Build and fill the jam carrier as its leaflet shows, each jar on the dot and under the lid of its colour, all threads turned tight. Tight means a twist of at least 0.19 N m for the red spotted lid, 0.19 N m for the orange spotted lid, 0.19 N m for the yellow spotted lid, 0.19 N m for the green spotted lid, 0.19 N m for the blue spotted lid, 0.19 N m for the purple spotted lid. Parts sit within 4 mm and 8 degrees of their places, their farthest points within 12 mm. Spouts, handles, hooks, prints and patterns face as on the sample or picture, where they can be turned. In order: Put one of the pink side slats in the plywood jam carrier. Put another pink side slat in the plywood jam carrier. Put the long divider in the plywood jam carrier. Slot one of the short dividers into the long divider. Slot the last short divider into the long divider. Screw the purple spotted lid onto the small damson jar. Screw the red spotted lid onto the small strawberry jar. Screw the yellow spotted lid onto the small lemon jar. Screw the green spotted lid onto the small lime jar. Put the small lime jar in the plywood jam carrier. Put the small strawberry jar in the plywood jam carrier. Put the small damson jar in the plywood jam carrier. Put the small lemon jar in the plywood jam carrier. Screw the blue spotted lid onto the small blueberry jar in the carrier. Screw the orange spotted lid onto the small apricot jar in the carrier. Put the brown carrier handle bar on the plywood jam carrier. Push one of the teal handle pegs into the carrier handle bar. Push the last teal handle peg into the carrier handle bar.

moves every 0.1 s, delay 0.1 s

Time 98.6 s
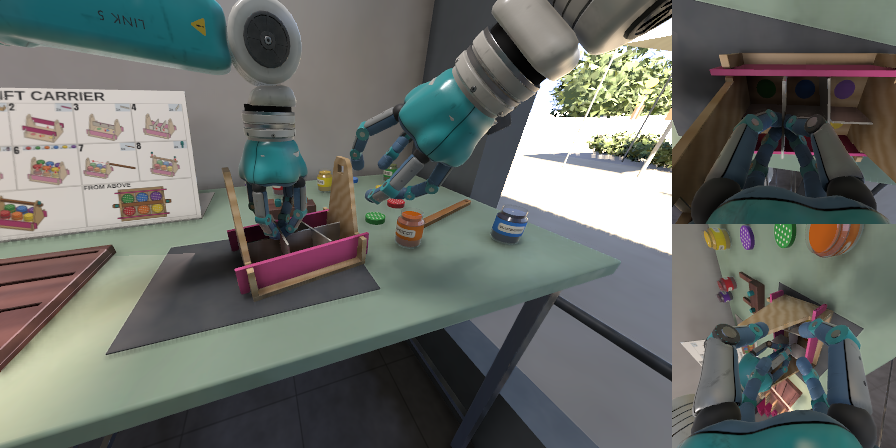C527 R516512320453571553466541415051t500467623i532500623m500532623r468500623e608448297 L480534324497600501529500596000t500505622i507500622m500492623r493500622e419473288 E492527

R535485487489500490500
R537487487487500489500e520472472
R537488487486500488500
R538489487486500488500
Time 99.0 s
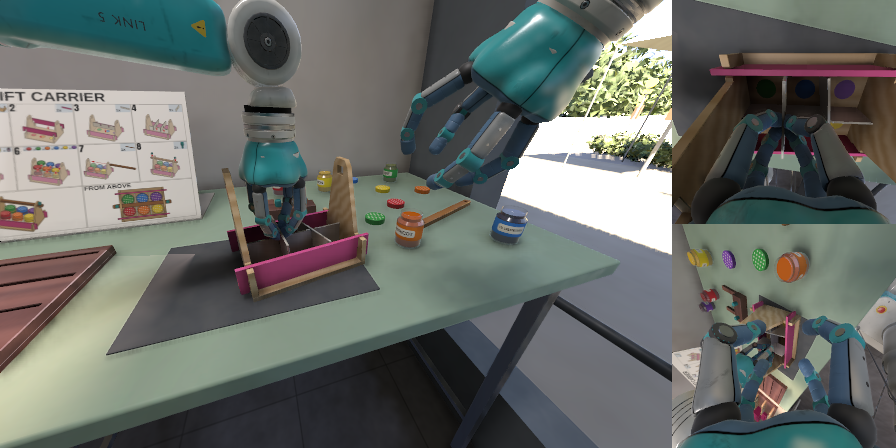C527 R533506313465585539471530409056t500466623i535500623m500535623r465500623e620434283 L480534324497600501529500596000t500505622i507500622m500492623r493500622e419473288 E492527

R538490487486500488500
R537490487486500488500
R536489487486500487500
R537489487486500487500
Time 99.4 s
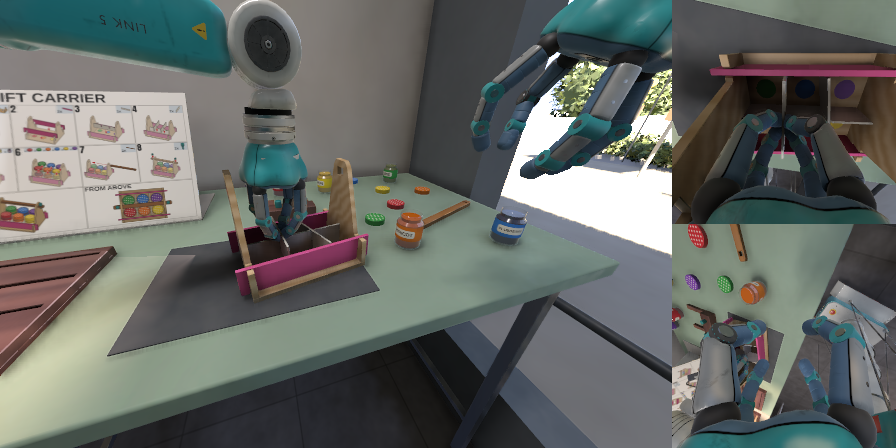C527 R548503308479595523475517405056t500466623i535500623m500535623r465500623e625433276 L480534324497600501529500596000t500505622i507500622m500492623r493500622e419473288 E492527

R534490488487500489500
R528492490489500491500
R520494493493500493500
R512496496496500496500
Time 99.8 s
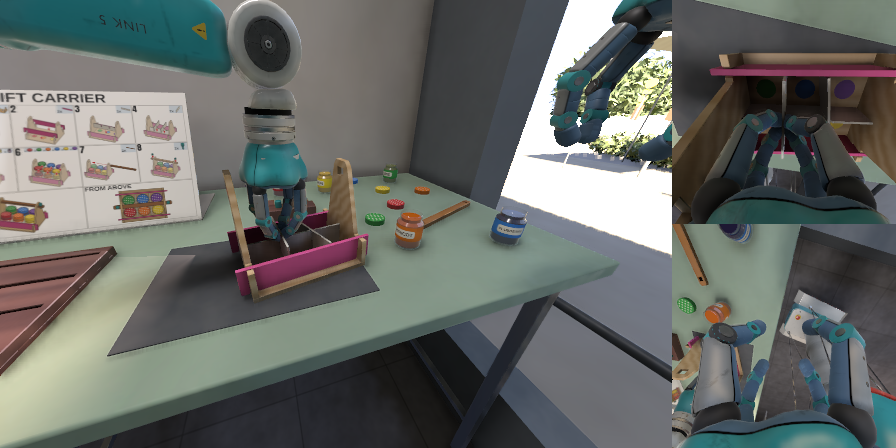C527 R564499302497600503477502403056t500466623i535500623m500535623r465500623e630433269 L480534324497600501529500596000t500505622i507500622m500492623r493500622e419473288 E492527

R506498498498500498500
R502499500499500499500
R500499500
hold
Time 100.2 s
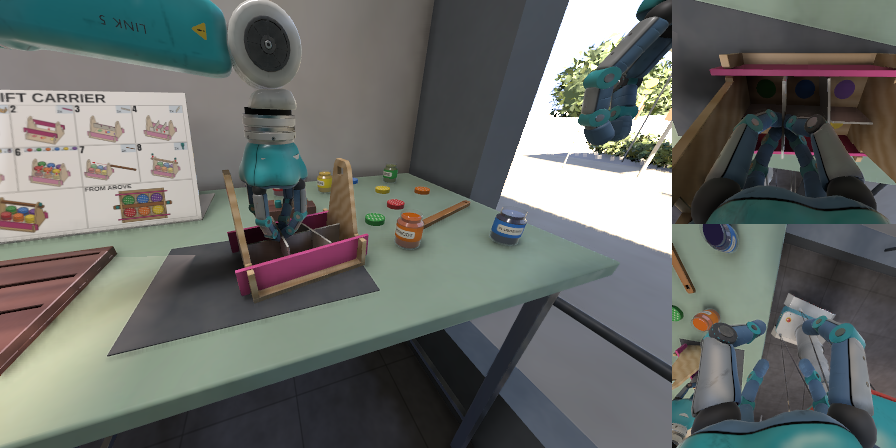C527 R567499301499600500477500403056t500466623i535500623m500535623r465500623e630433269 L480534324497600501529500596000t500505622i507500622m500492623r493500622e419473288 E492527

hold
hold
R499500501
hold
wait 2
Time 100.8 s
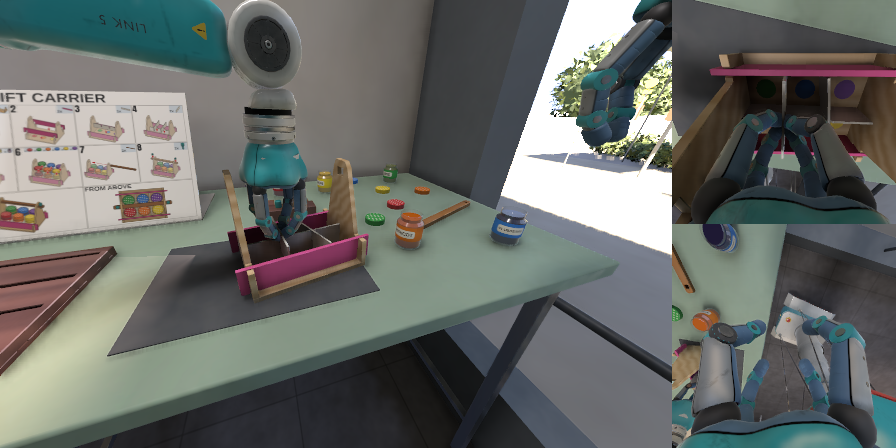C527 R566499301499600500477500403056t500466623i535500623m500535623r465500623e630433269 L480534324497600501529500596000t500505622i507500622m500492623r493500622e419473288 E492527

L499502499t500483489i475499481m500526480r524499481
L500499499t500499500i499500500m500501500r501500500
L500498500t500501500i501500500m500499500r498500500
Lt500502499i503500500m500497500r497500500
Lt500503499i503500499m500497499r496500500
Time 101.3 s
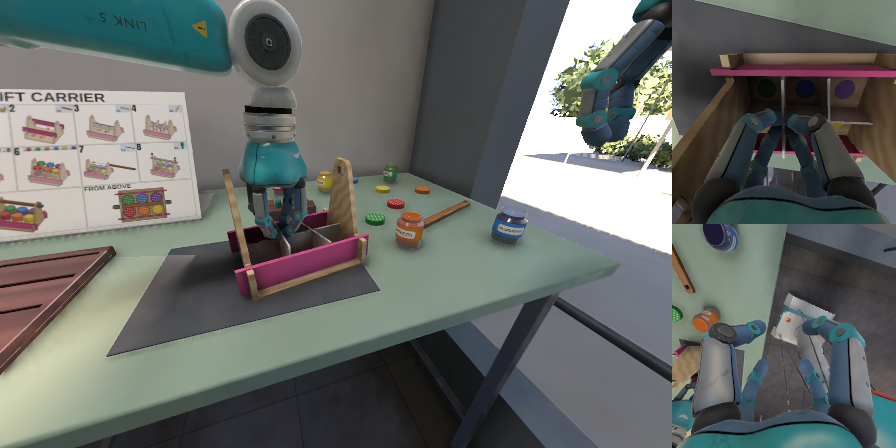C527 R566499301499600500477500403056t500466623i535500623m500535623r465500623e630433269 L480534324496600500529501596003t500508623i509500623m500491624r492500622e419473288 E492527

L500498499t500508499i507500499m500492499r492500500
L500495499t500516500i516500500m500484500r483500501
L500490500t500515500i513500500m500487500r487500500
L502487500t500508501i508500501m500492501r492500501
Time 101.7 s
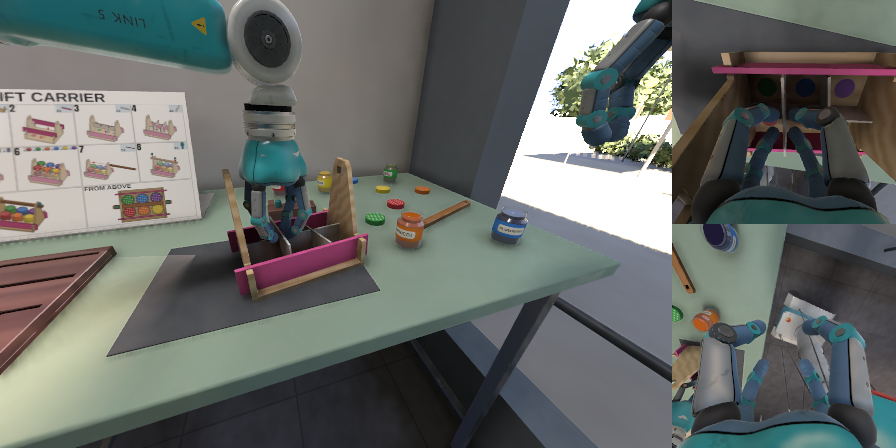C527 R566499301499600500477500403056t500466623i535500623m500535623r465500623e630433269 L480533323496600500529501596026t500520622i519500622m500480623r481500623e419472288 E492527

L504487501
L507492503m500500501
L509498504t500499500m500501500
L507504502i499500500
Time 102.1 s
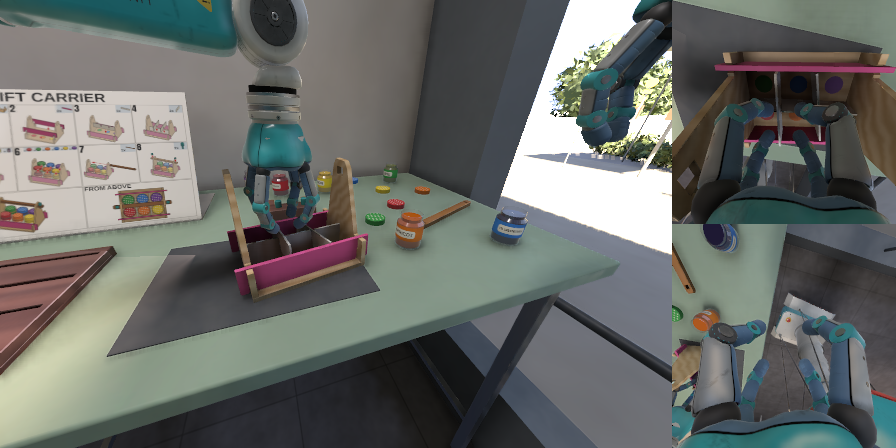C527 R566499301499600500477500403056t500466623i535500623m500535623r465500623e630433269 L482529325496600500529501596035t500524623i524500623m500476624r476500623e421470288 E492527

L503508501
L501511500
L500512499
L500510498i501500500m500499500
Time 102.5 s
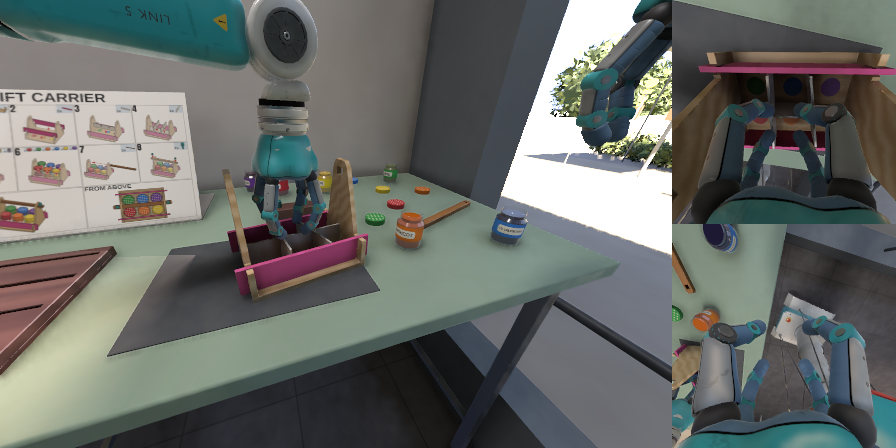C527 R566499301499600500477500403056t500466623i535500623m500535623r465500623e630433269 L483533325496600500528501596033t500524623i523500623m500477623r476500623e423472289 E492527

L500507499
L501505499
hold
Li501500501m500497502
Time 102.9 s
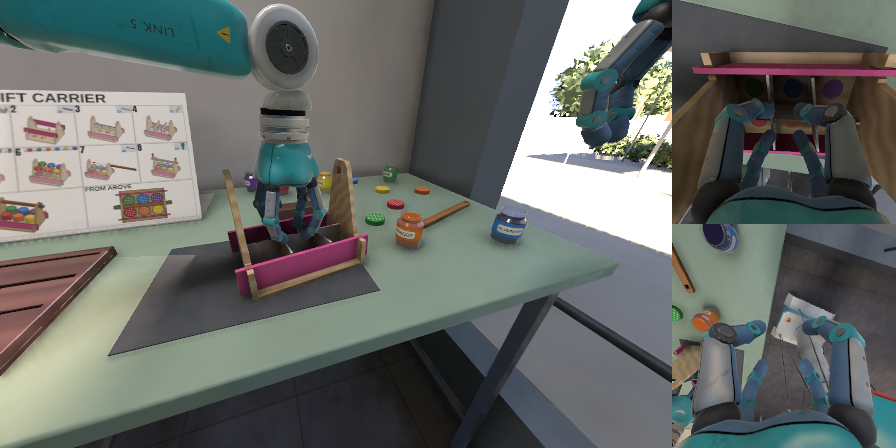C527 R566499301499600500477500403056t500466623i535500623m500535623r465500623e630433269 L483535326496600500529501596032t500524623i523500622m500478622r476500623e424473289 E492527

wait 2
L500499499m500496503
L500493499t500505500i506500502m500491503r496500500
L500481499t500513500i515500501m500480502r487500500
L500468499t500520500i521500500m500477499r480500500
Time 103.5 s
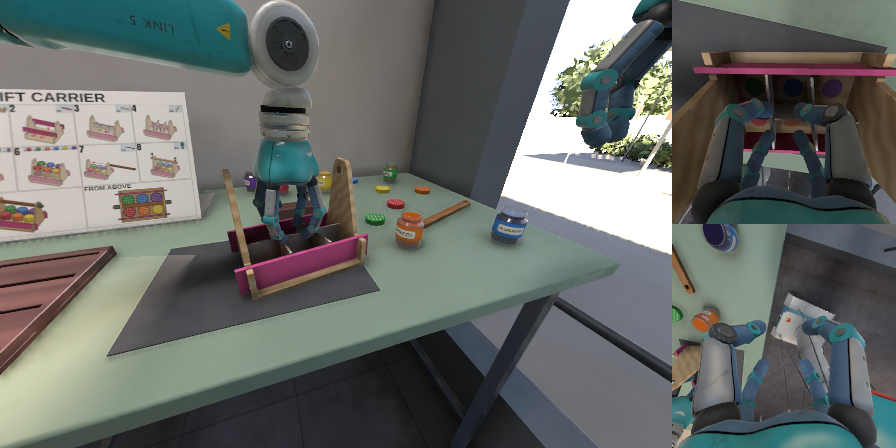C527 R566499301499600500477500403056t500466623i535500623m500535623r465500623e630433269 L483534325496600500529501596037t500525623i525500623m500474624r475500623e424472289 E492527

L500456500t500523500i523500499m500477498r476500500
L499449500m500486499
L497447499500500498500
L495451496501500495500
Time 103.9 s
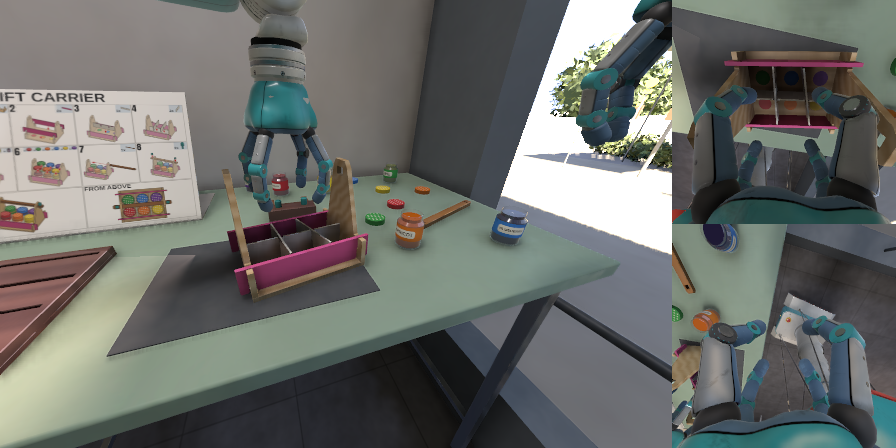C527 R566499301499600500477500403056t500466623i535500623m500535623r465500623e630433269 L483516325496600500529501596086t500549623i548500624m500450623r452500624e422463289 E492527

L488459493504501490500
L480467489507501485500
L472477484509502478500
L467485481510503473500
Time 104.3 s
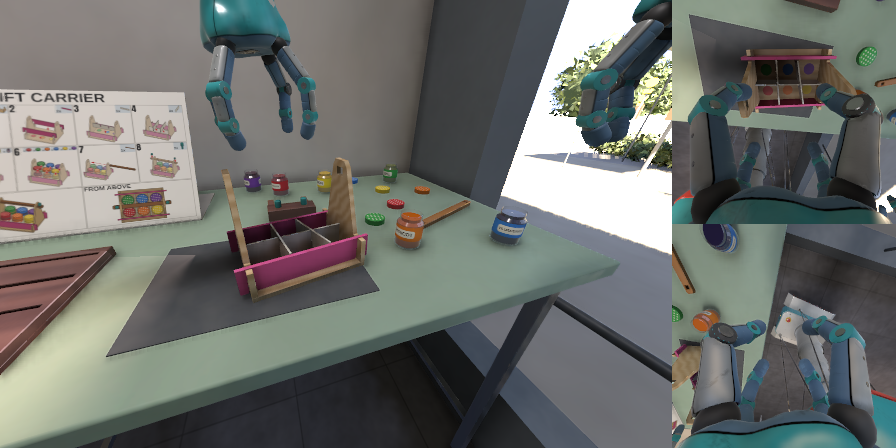C527 R566499301499600500477500403056t500466623i535500623m500535623r465500623e630433269 L478498323511599506529491595091t500552623i552500623m500448624r448500623e409456285 E492527

L462490479512503470500
L461492477513503469500
L461493476513504469500
L462494477512504469500
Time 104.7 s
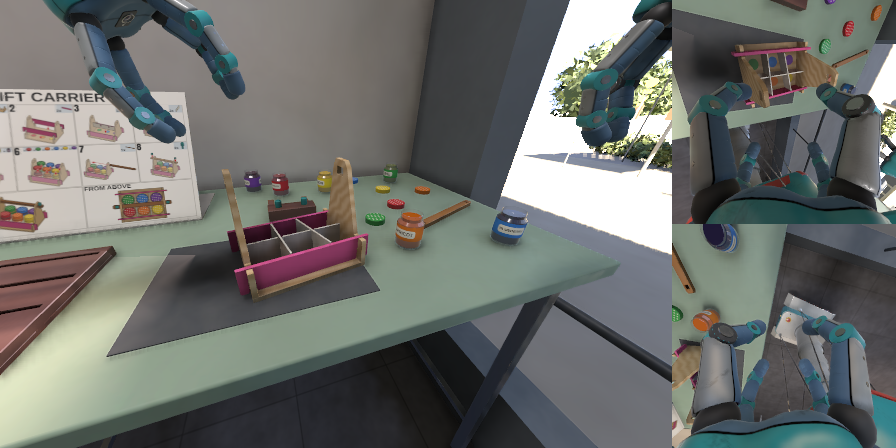C527 R566499301499600500477500403056t500466623i535500623m500535623r465500623e630433269 L464493314552583522523462590091t500552623i552500623m500448624r448500623e377467265 E492527

L463495478512504469500e459520424
L464495479512503470500e470513427
L464495481512503471500e482516438
Re498497499 L465496482511503473500e491524448
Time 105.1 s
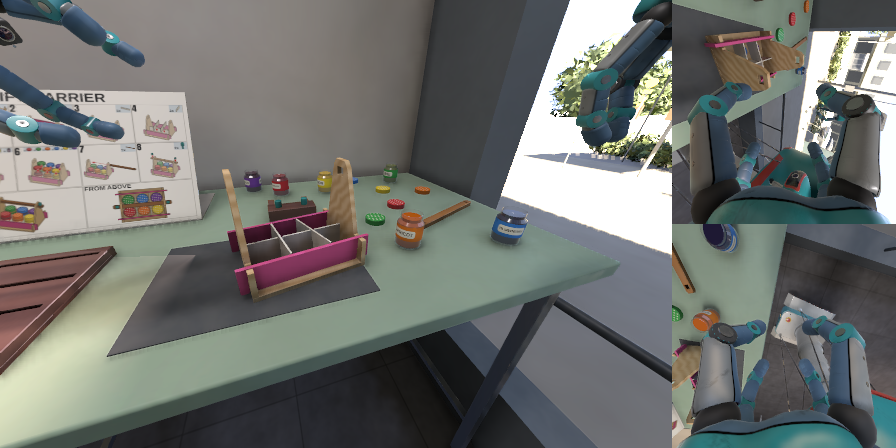C527 R566499301499600500477500403056t500466623i535500623m500535623r465500623e630433269 L448490305584546531504439579091t500552623i552500623m500448624r448500623e358476233 E492527

L462499484510502476500
L458501485508502480500
L460503487506502485500
L464505490504501491500
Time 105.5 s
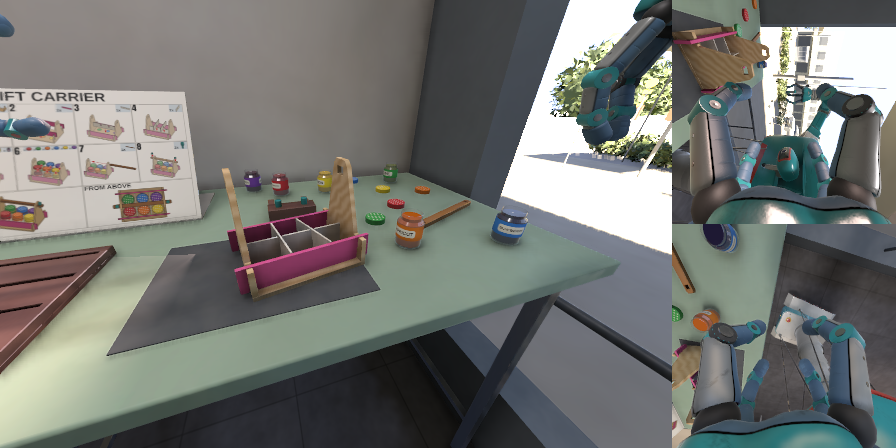C527 R566499301499600500477500403056t500466623i535500623m500535623r465500623e630432269 L431488298594509532483430569091t500552623i552500623m500448624r448500623e356488213 E492527

L473505493
L482503496500501499500
L491502498
hold
